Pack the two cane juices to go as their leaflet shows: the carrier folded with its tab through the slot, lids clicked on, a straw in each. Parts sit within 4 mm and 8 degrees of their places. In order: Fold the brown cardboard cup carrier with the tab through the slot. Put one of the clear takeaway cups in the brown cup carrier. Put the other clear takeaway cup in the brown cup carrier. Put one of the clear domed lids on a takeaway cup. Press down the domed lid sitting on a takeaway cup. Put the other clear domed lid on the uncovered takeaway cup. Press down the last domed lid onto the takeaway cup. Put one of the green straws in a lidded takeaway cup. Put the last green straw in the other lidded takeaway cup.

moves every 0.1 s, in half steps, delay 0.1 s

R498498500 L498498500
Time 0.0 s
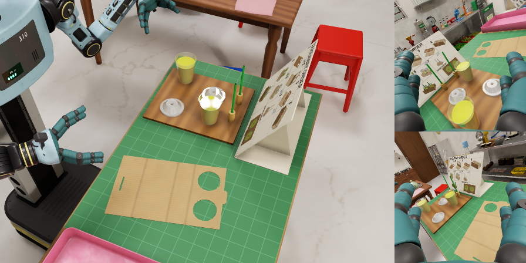C550 R437699407588507546542534416112t519434631i519566631m481566631r481434631e326738388 L473711555544507411417541462112t519566631i519434631m481434631r481566631e397752570

B505499503
B516496509
R500502498 L500500498 B531493518
B543491525
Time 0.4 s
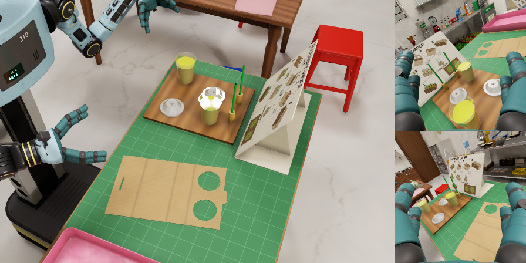C550 R441698407588507548543534416112t519434631i519566631m481566631r481434631e329738386 L474711555546506411418542461112t519566631i519434631m481434631r481566631e398752568

B549489528
B548489527
B540491523
B526495515
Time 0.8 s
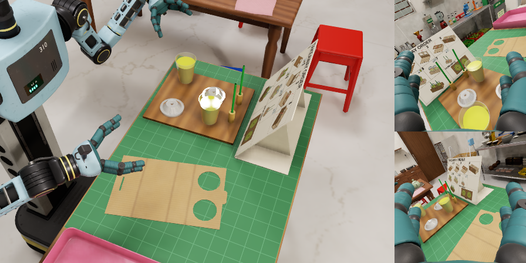C550 R465700400584507554549535420112t519434631i519566631m481566631r481434631e352738373 L486712550552507415421541455112t519566631i519434631m481434631r481566631e407752560

hold
hold
hold
hold
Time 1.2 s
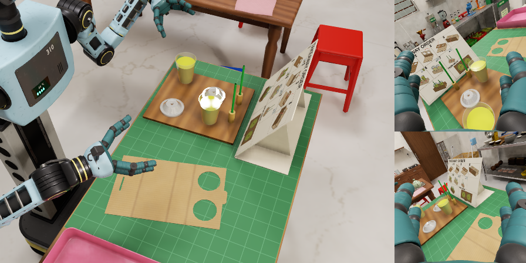C550 R468699400583507556551534421112t519434631i519566631m481566631r481434631e360738369 L487711551554507416422541453112t519566631i519434631m481434631r481566631e410752557

hold
hold
hold
hold
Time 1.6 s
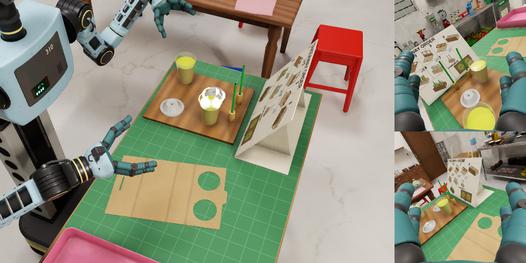C550 R469699400583507556551534421112t519434631i519566631m481566631r481434631e360738369 L488712551554507416422541453112t519566631i519434631m481434631r481566631e411752557

hold
hold
hold
R498502500 L498502500
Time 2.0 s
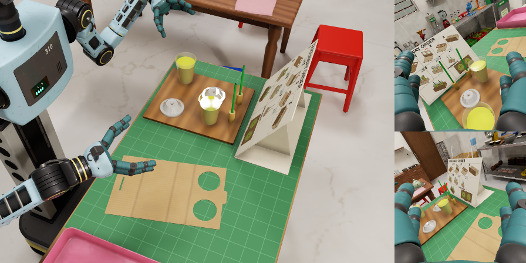C550 R469699400583507556551534421112t519434631i519566631m481566631r481434631e360738369 L488711551554507416422541453112t519566631i519434631m481434631r481566631e411752557

R496512501e500512500 L496512501e500512500
R496526501e500528500 L496528501e500528500
R498540500e502544498 L498540500e502544502
R498542500e502544498 L500540500e502544502
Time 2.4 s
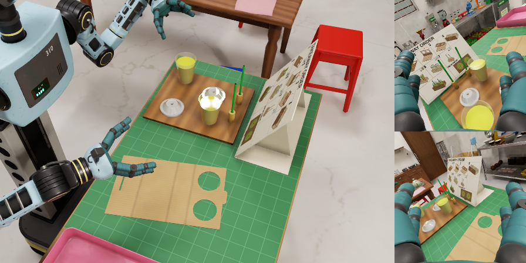C550 R468702400583507556551534421112t519434631i519566631m481566631r481434631e360740369 L487714551554507416422541453112t519566631i519434631m481434631r481566631e410754557

R498532500e502532498 L498530500e502532502
hold
hold
L498500500
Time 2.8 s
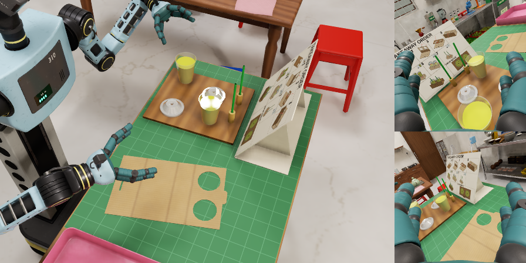C550 R469707400583507556551534421112t519434631i519566631m481566631r481434631e360746369 L488719551554507416422541453112t519566631i519434631m481434631r481566631e411760557

R498500500
hold
hold
hold
hold
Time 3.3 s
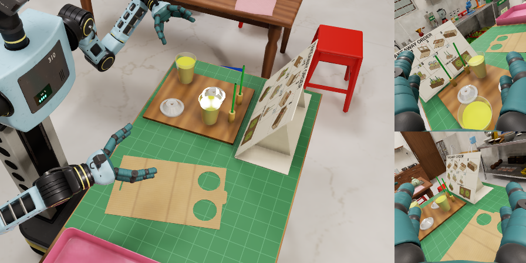C550 R469707400583507556551534421112t519434631i519566631m481566631r481434631e360746369 L488719551554507416422541453112t519566631i519434631m481434631r481566631e411760557

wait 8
L502500498
L512500490502498502500
L528500481505496503500
L545502468507494505500
L562504457511492506500
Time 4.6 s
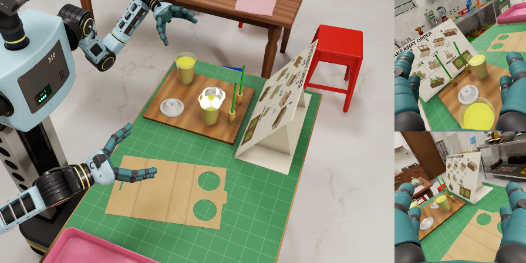C550 R469707400583507556551534421112t519434631i519566631m481566631r481434631e360746369 L491719549555509417422541453112t519566631i519434631m481434631r481566631e411760557

L575506441515490505500
L585506429520486504500
L594506415522484500500
L597504401527482495500
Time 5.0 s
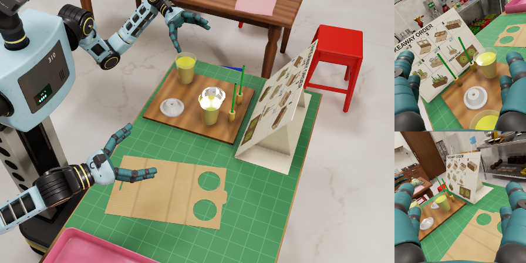C550 R469707400583507556551534421112t519434631i519566631m481566631r481434631e360746369 L502721541558517420422542453112t519566631i519434631m481434631r481566631e416759559

L596500388531482488500e546484507
L590494375535480478500e545480509
L579486361537482467500e547478511
L561478347538486454500e547476509
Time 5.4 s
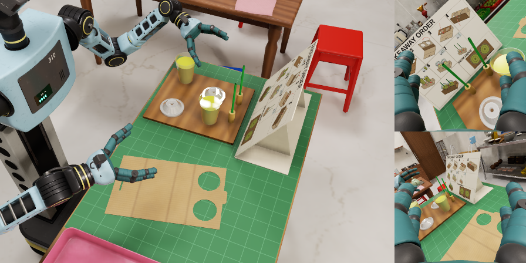C550 R469707400583507556550534421112t519434631i519566631m481566631r481434631e360746369 L521721521567527431431556454112t519566631i519434631m481434631r481566631e424756560

L537472332538494442500e547474509
L506464318536502432500e547472509
L469456304532514419500e545470511
L430440297527526403500e547466511
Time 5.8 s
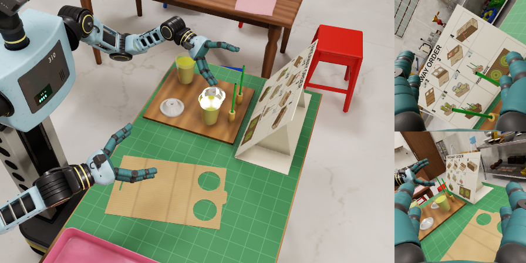C550 R469707400583507556550534421112t519434631i519566631m481566631r481434631e360746369 L528717494577519439454583467112t519566631i519434631m481434631r481566631e432751561

L389410301521538384500e551460508
L349380315515548364500e556456505
L312364338511556351500e561450500
R498498502 L277372362515566344500
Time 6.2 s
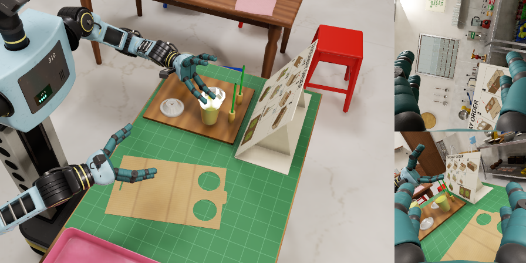C550 R469707400583507556551534421112t519434631i519566631m481566631r481434631e360746369 L511700461564479426512598483112t519566631i519434631m481434631r481566631e440746562

L253410386522572339500e565444490
L245464409532574337500e564442486
L261530432545572336500e561442481
L297592454559566338500e559438479
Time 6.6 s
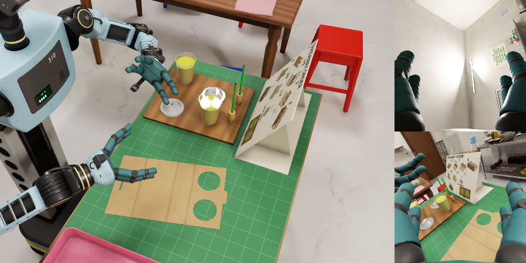C550 R469707400583507556551534421112t519434631i519566631m481566631r481434631e360746369 L471685441500459409579556475112t519566631i519434631m481434631r481566631e451738560

L356640478572556343500e556436476
L423664499581542349500e554430474
L492666521586528356500e548432473
L549646538586512364500e544432472
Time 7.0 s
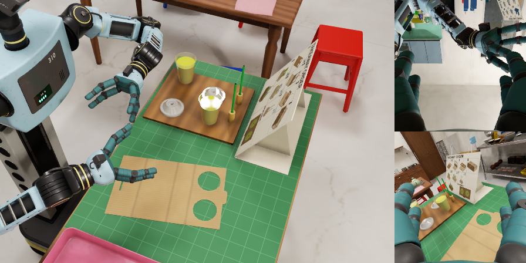C550 R469707400583507556551534421112t519434631i519566631m481566631r481434631e360746369 L446708437459518411590490457112t519566631i519434631m481434631r481566631e459728557

L592612551582498376500e538436473
L615574559575484388500e534438474
L624536563567474399500e529440475
L620506563556468411500e524450472
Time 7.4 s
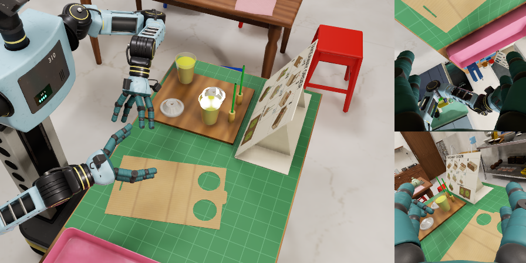C550 R469707400583507556551534421112t519434631i519566631m481566631r481434631e360746369 L458727444486569429573458445112t519566631i519434631m481434631r481566631e465718554

L606482560546466423500
L589468554535466436500
L570460547525470446500
L552462537518476459500
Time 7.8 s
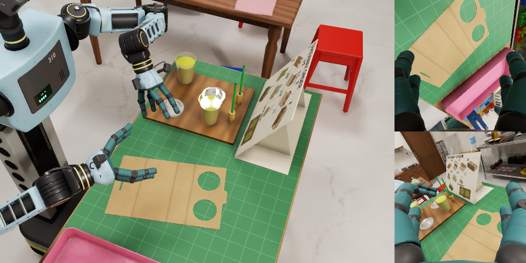C550 R469707400583507556551534421112t519434631i519566631m481566631r481434631e360746369 L480727456537582455559442443112t519566631i519434631m481434631r481566631e469710551

L534470525512482470500
L517482516
hold
hold
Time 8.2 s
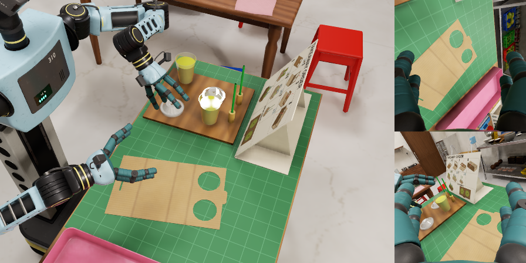C550 R469707400583507556551534421112t519434631i519566631m481566631r481434631e360746369 L486722460554577465555437445112t519566631i519434631m481434631r481566631e470706550

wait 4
L498498502
hold
L495498503
hold
hold
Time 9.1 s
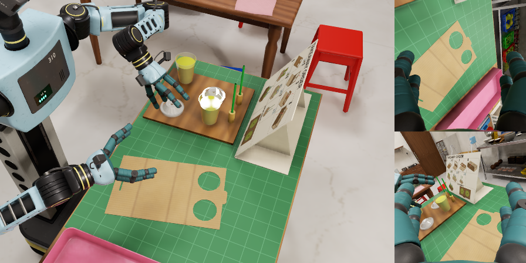C550 R469707400583507556551534421112t519434631i519566631m481566631r481434631e360746369 L486722460554577465555437445112t519566631i519434631m481434631r481566631e470706550

hold
hold
R506498499507502507500t500511500i500490500m500490500r500510500 L493500493500498500500t500489500i500511500m500511500r500489500
R515498497513504519500t500512500i500488500m500488500r500512500 L485500483500494500500t500488500i500512500m500512500r500488500
R528498493526508536500t500511500i500489500m500489500r500511500 L470504466498490502500t500489500i500511500m500511500r500489500
